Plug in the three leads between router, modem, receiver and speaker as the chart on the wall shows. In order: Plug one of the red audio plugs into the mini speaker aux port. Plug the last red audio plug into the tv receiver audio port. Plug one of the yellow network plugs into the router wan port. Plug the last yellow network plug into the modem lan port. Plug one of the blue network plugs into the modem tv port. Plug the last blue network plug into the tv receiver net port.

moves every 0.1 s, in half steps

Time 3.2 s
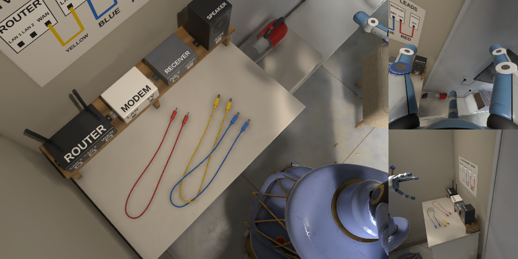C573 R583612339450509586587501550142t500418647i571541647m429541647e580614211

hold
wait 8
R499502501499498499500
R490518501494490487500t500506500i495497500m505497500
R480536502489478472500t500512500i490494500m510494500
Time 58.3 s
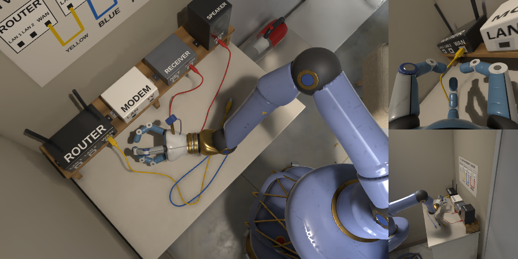C573 R456721302400505494501589545028t500478632i519511632m481511633e559650324

hold
R528492502498498491500
R556486506497498479500
R571484517495496461500e562402485
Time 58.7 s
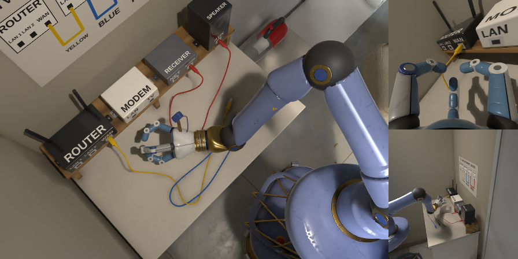C573 R463720303401515493510589544028t500478632i519511632m481511633e563644324

R571488528492496443500e576382468
R572492535490500431500e578382455
R567494536489504427500e575408460
R561496539489510427500e575444482
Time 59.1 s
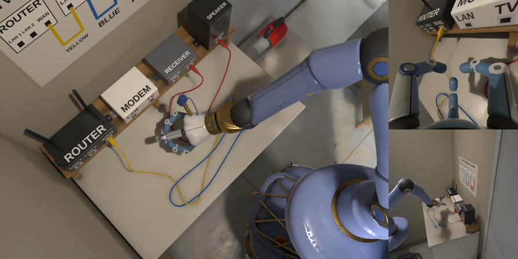C573 R478719310419558491551578536028t500478632i519511632m481511633e579622317

R558496544490518429500
R558494544491524430500
R560494543493530432500
R559498539495536435500
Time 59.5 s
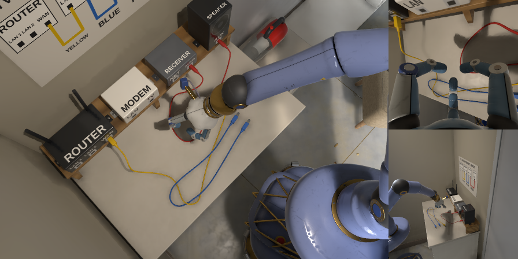C573 R492720319454589498587546519028t500478632i519511633m481511633e588619318

R556498536498542438500
R556498536503548444500
R556498536509554450500
R555498534514558455500
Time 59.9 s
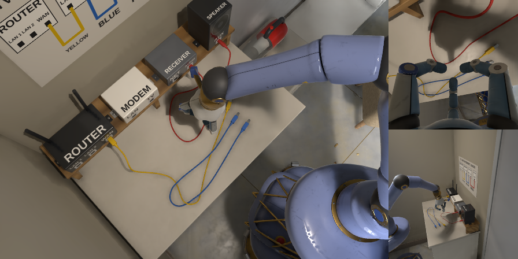C573 R503720326487599508599514491028t500478632i519511633m481511633e580616311

R556500536518560460500
R556500536522562464500
R556502536524562470500
R559510536527564473500
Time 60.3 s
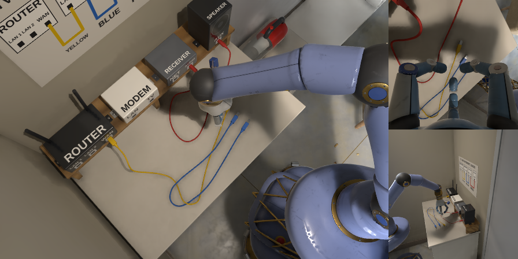C573 R516721334518596520586495449028t500478632i519511633m481511633e571616306

R559518539530562476500
R556532536532556479500
R549542531529546485500
R536550522518528490500
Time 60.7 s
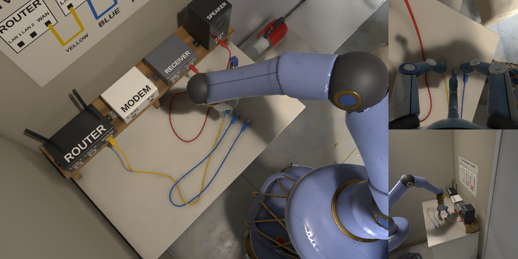C573 R529728342542587527556499417028t500478632i519511633m481511633e563621306

R523548514
R512530508501502499500
R504510502
hold
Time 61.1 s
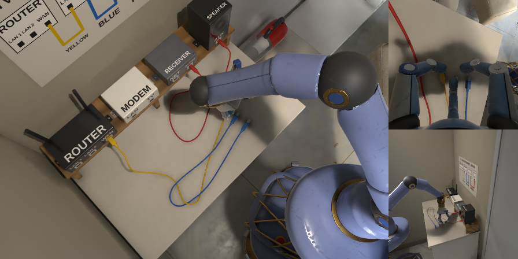C573 R531733343543586527554500416028t500478632i519511633m481511633e561625308

hold
R500520500
R501540499
R500548500
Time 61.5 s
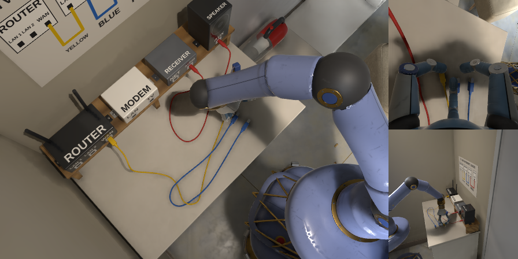C573 R531737343543586527554499416028t500478632i519511633m481511633e560627308

R499540501
R491524505
R481508509
R477498513
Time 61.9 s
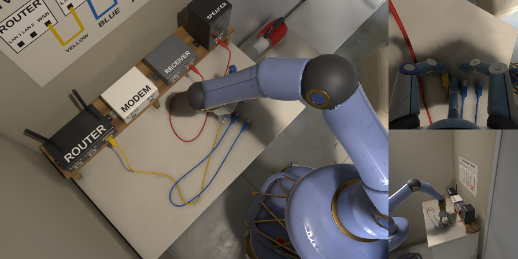C573 R529743344544586527554500416028t500478632i519511633m481511633e557632310

R478498511
R488494505
R497484500
R502466496501490499500
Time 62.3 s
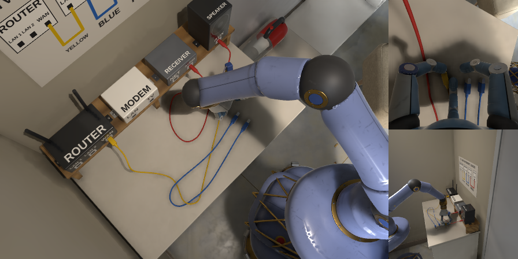C573 R526741345543586527554500416028t500478632i519511633m481511633e556632310

R500456492499478496500
R495464486495458491500
R488480481492442485500
R484494479494434484500
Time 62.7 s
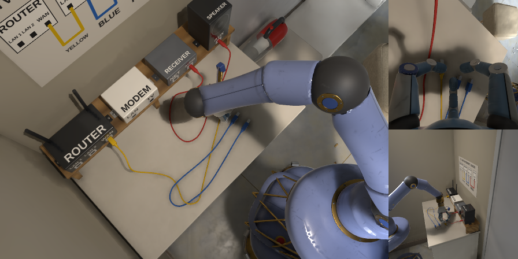C573 R525734343538584539579492439028t500478632i519511633m481511633e558626306

R484500479492432485500
R486502481492430485500
R486504481492430485500
R486506481492432485500
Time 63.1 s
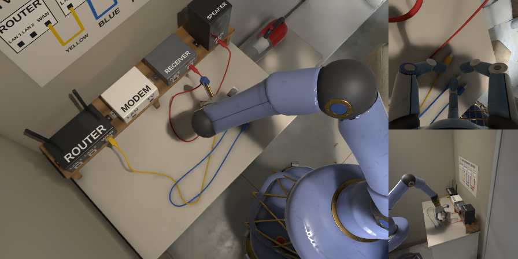C573 R522735339526583550596482480028t500478632i519511633m481511633e559622303

R486506481492438485500
R487504482495448488500
R488502484496460493500
R492502491496478496500
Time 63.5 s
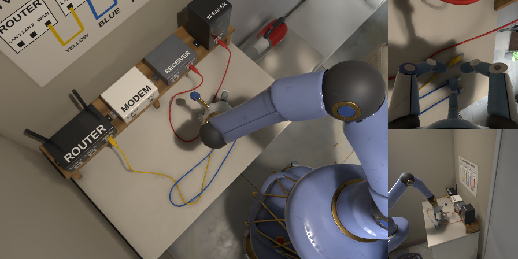C573 R518736336513583554594473519028t500478632i519511633m481511633e561620301

hold
hold
hold
R506508510501522501500t500503500i498499500m502498500
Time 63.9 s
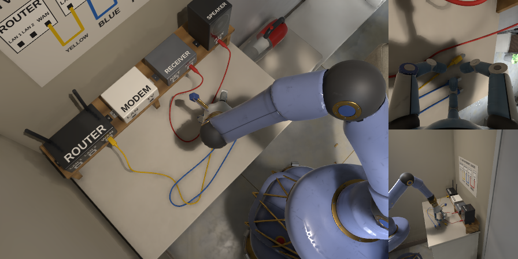C573 R518736336513584553594472520028t500478632i519511633m481511633e561620301

R511518522501542501500t500502500i498499499m502498499
R513526526500550500500t500504498i494497497m506496497
R511528522500548500500t500501500i499500500m501499500
R509530516500532500500t500503499i496498498m504498498
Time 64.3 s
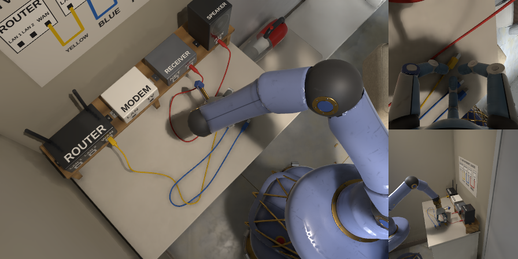C573 R521742340530584546595473487020t500481632i516509631m485508632e556627305

R506530510500514500500t500500501i501500501m498501501e490528519
R504522504i501500501
R501514501i502501502
Rt500499501m499501501
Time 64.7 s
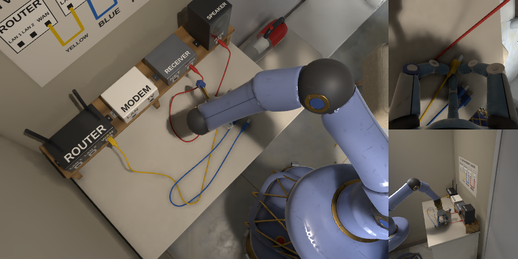C573 R521745341531584545595473484021t500482632i516509632m484509632e555631308

R503506500t500498501
hold
hold
Rt500502501i497498500m502499501
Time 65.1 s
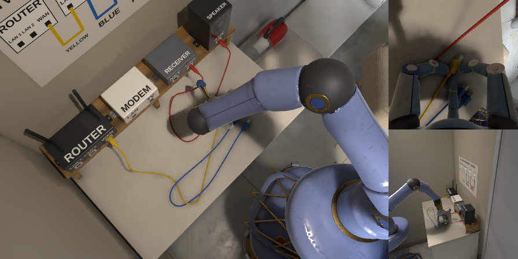C573 R522745341531584545595474484021t500482632i517510633m484509632e555631308

R500508500t500504501i496498500m503498501
Rt500505501i496497500m504498501
Rt500505500i499500500m504497500
Rt500505500i500499500m504497500
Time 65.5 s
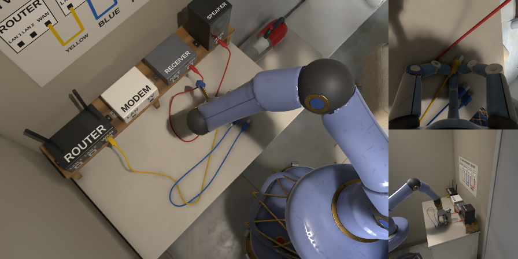C573 R521745341530584545595474484014t500486633i515509633m489507633e555631308

Rt500500499m505497499
Rt500502499i498498499m502498499
Rt500504497i494496497m504496496
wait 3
R503504500
R503502500
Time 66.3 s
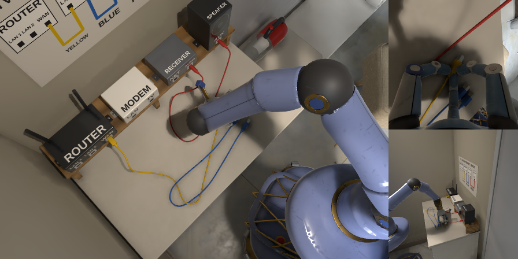C573 R521745341531584545595473484011t500486633i513508631m491506632e555631308

hold
R503500500
R503496500t500506497i496498498m504496496
R503492500
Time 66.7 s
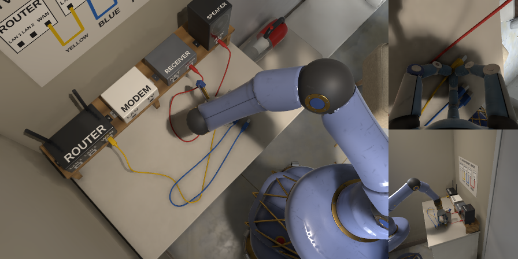C573 R522745341531584545595473485006t500488632i510506630m492506631e555631308

R501482501t500505497i496498498m505496496
R500472500t500505497i497498499m506495496
R500470500t500504498i499499500m504496497
R500476500t500503498i501500501m503496498
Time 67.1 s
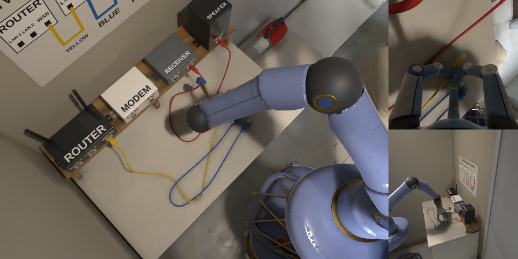C573 R522740341531584545595473485003t500490631i507504629m493506631e557628307

Rt500503499i500500501m504496498
R500496500t500504498i499499500m505495496
Rt500505497i497498499m506495495
Rt500506497
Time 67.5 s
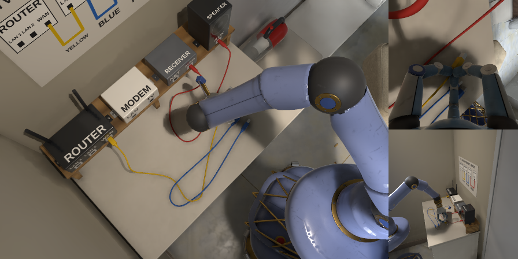C573 R522739341531584545595473485002t500490632i507504629m493506632e557627307

R499496499m507494495
R489472488497496505500
R477448477491490514500i497499498
R467442463480480529500t500506497i496498498m508493494
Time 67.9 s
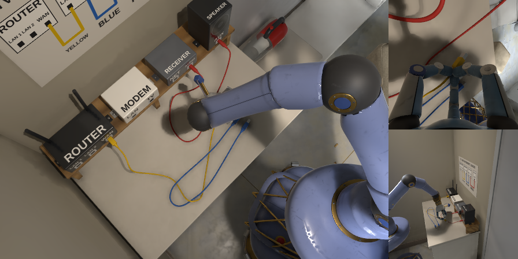C573 R518732338523587543597479491002t500491632i507503629m494506633e561623305

R457450455473472542500t500507496i495498497m509492493
R452458452471466552500t500508495i494497496m510492491
R452466452473466556500t500509494i493497495m511491490
R452474455474466561500
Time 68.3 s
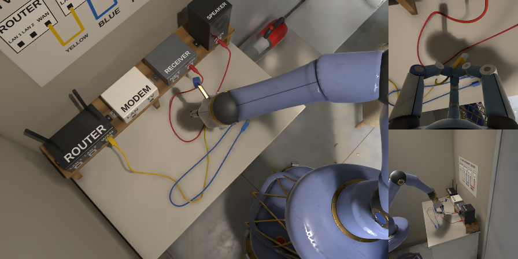C573 R507724327480595526598516515001t500491632i507503630m494507633e577611303

R450480459476466564500
R447486462482466567500
R447492459485468567500
R443494454486470569500e447506477
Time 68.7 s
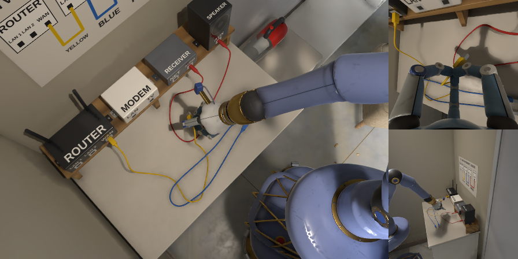C573 R496721319441580508578555530001t500492632i507503630m494507633e582608300

R437494462492476572500e446536521
R434500473496480573500
R429506477500484572500
R423510486500488567500
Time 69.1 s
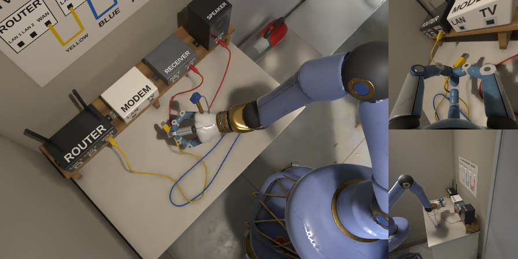C573 R479720311407537492532587537000t500492632i507503630m494507633e570619309

R419512497502492560500
R433512512502496538500
R452510521502498520500
R474506515
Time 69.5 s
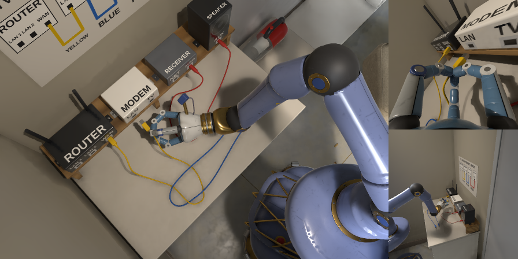C573 R466721314402514489509592539000t500492632i507503630m494507633e561637318

R491504508
Rt500507496i494497497m509491492
Rt500506496i496498497m508492493
hold
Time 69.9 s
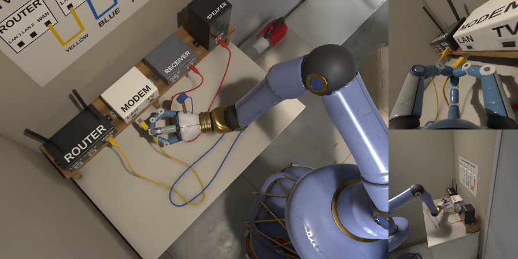C573 R465721314402514489509592539001t500492633i507503630m494507634e561638319

R497498505500496503500i495498497
R494496514501494504500
R493496519502492506500
R493498517502492506500
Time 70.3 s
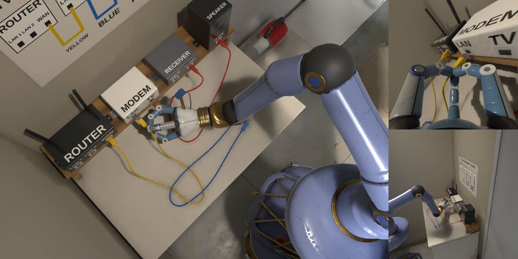C573 R464721317402511485504591540001t500492633i507503630m494507634e561640320

R491502508
R490504501
R489504497
R490504498
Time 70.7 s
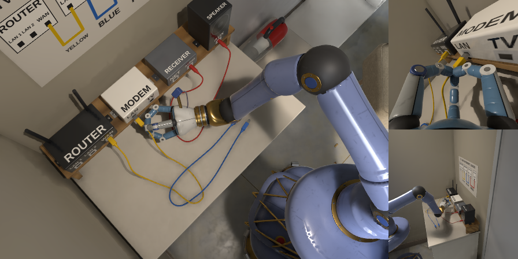C573 R462721317402510484503591541001t500492633i507503630m494507634e560643321

R493502501
R496500504
R495500507
R495498510t500507496i494497497m509492492
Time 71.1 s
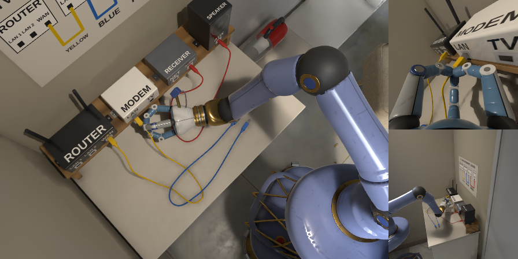C573 R461722318402510484503591541000t500492633i507503630m494507634e560643321

R495498510t500508495i493497496m510491491
Rt500509494i493496495m511490490
R497500503m512490490
hold
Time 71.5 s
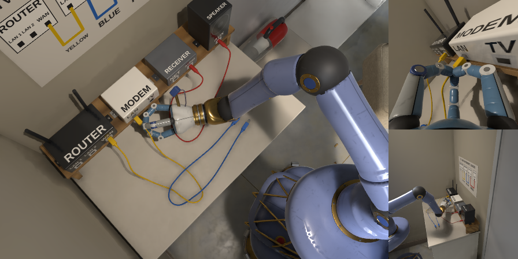C573 R461721318402510484503591541000t500492633i506503630m494506634e560643321

Ri492496495
R494500508
R491500514
R489500518
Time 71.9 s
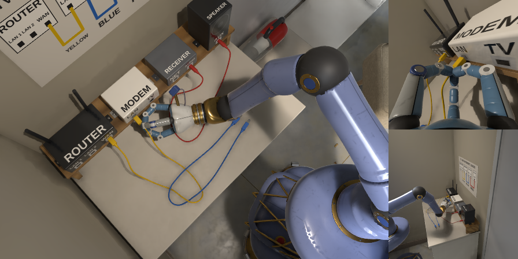C573 R460721319402510483503591540000t500491633i506503630m493506634e560644321

R486500520
R485498522
R486498520m513491489
R483500517
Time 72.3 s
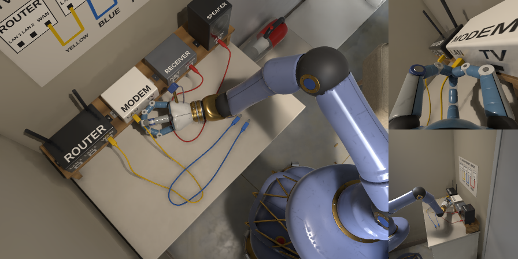C573 R460721321402510483503591540001t500490633i505502630m491505634e560644322

R482502513
R484502512
R487500512
R493500504
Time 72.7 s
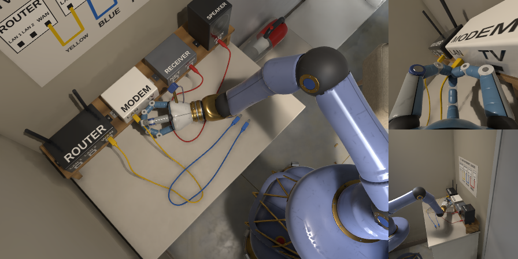C573 R460721321402510483503591541001t500490633i505502630m491504634e560644322

R497500497
R503502492
R503502489
R503500492
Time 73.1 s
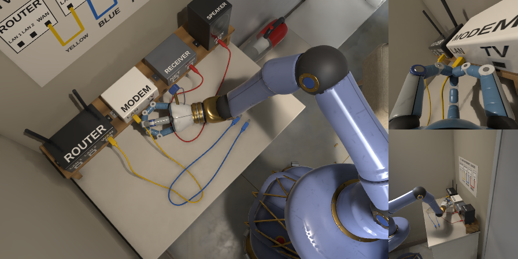C573 R460721320402510484503591540000t500491633i506503631m494506634e560644321

hold
hold
hold
R497502500
R494502502i492496494
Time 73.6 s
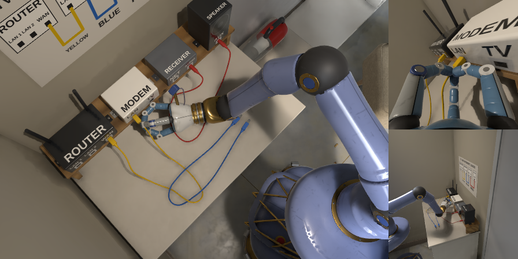C573 R460721319402510484503591540000t500492633i506503631m494506634e560644321

R497500503t500505495i496499496m507493492
R500500500t500497498i504503500m498499496
R500500497t500491499i509506502m491503498
R507500493t500498501i503503503m496500500
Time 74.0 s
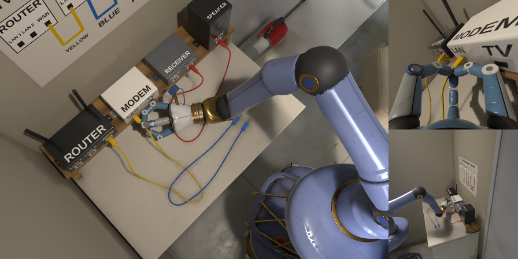C573 R460721319402510484503591540010t500486632i511506631m490507631e560644321

R527496495t500495501i506504503m492503501
R548496497t500492501i508505502m492504501
R558494499t500492500i507504500
R554494497
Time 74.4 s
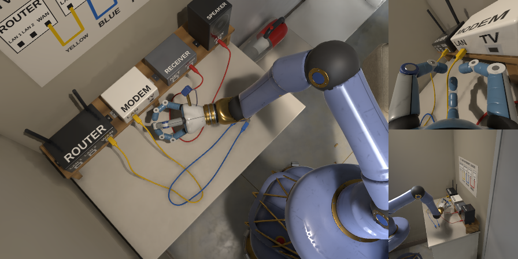C573 R468721318402510484503591541025t500480633i517510633m483510633e563640322

R534496499
hold
hold
hold
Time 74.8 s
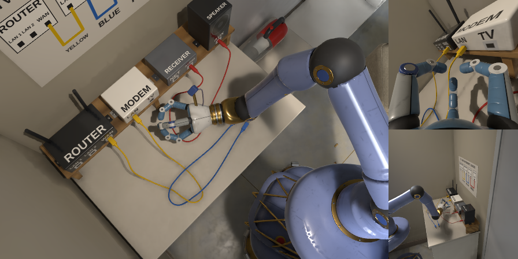C573 R473720318402510484503591541028t500478633i519511632m481511633e565639323

R527492494500502492500
R553482487503506479500
R567476485507514456500
R566480487509520438500
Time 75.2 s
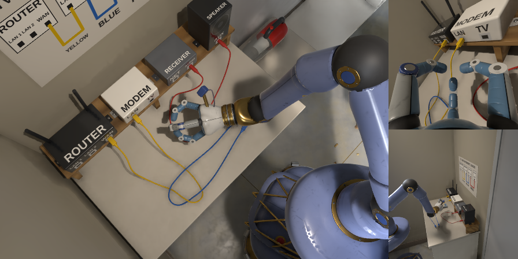C573 R482718317404526490519589542028t500478633i519511632m481511633e570626316

R563482489511524431500
R560484492510528430500
R557488495510532427500
R554492497511534428500
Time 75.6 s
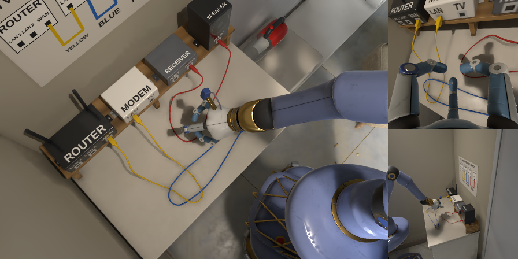C573 R497717316432573512571560537028t500478633i519511632m481511633e578604291

R554496500510538430500
R552502502511540431500
R551508506512544433500e460504461
R550514509515546436500
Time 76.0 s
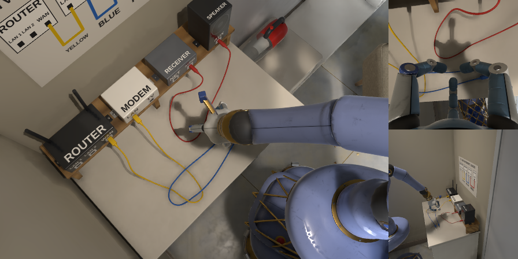C573 R509718317479593531597517515028t500478633i519511632m481511633e576601278

R550524514516550440500
R549536516516550443500
R544550517516548448500
R539560519515542457500
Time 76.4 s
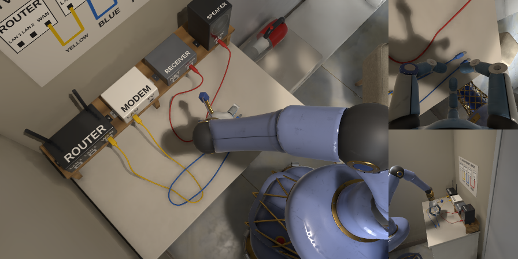C573 R520725320521589539597483485028t500478633i519511632m481511633e560610279

R529562517511526474500
R520554514
R511532506
R504512502500500500500
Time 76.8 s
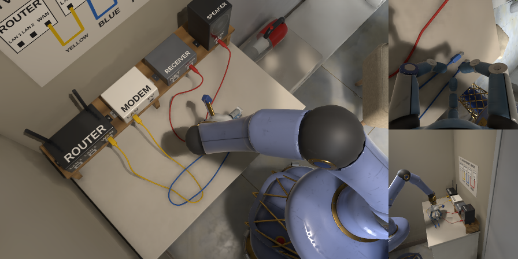C573 R525736323536584540592473473028t500478633i519511632m481511633e550619282

hold
hold
R512518513500502500500t500503500i498499500m503498500
R523536525t500503499i497498499m503498498
